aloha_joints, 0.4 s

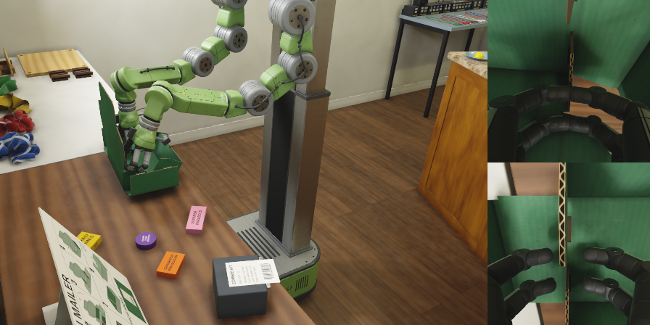R joints -12 -4 58 41 39 -117 -37, 527 -102 27, 1 0 -100, 4 100 0, 29, tips 19 -23 131, 18 22 131, -18 22 131, -18 -22 130. L joints -10 -13 56 60 22 -91 -53, 603 129 75, 47 0 -88, 0 100 0, 0, tips 18 5 129, 18 -5 129, -18 -4 130, -18 5 130. Torso joints 734. Base. Camera 913 1332 800, -45 -74 -50, -87 50 3
[-0.166, -0.221, 0.980, 1.053, 0.393, -1.588, -0.933, 0.00, 0.018, 0.005, 0.129, 0.018, -0.005, 0.129, -0.018, -0.004, 0.130, -0.018, 0.005, 0.130, -0.214, -0.063, 1.020, 0.709, 0.677, -2.038, -0.639, 0.23, 0.019, -0.023, 0.131, 0.018, 0.022, 0.131, -0.018, 0.022, 0.131, -0.018, -0.022, 0.130, 0.734, 0.000, 0.000, 0.000]

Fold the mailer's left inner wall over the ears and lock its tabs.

[-0.166, -0.218, 0.966, 1.047, 0.383, -1.571, -0.939, 0.00, 0.018, -0.010, 0.119, 0.018, 0.017, 0.113, -0.018, 0.018, 0.113, -0.018, -0.017, 0.112, -0.216, -0.081, 1.056, 0.709, 0.704, -2.072, -0.603, 0.22, 0.018, -0.023, 0.131, 0.018, 0.022, 0.131, -0.018, 0.022, 0.131, -0.018, -0.022, 0.131, 0.734, 0.000, 0.000, 0.000]
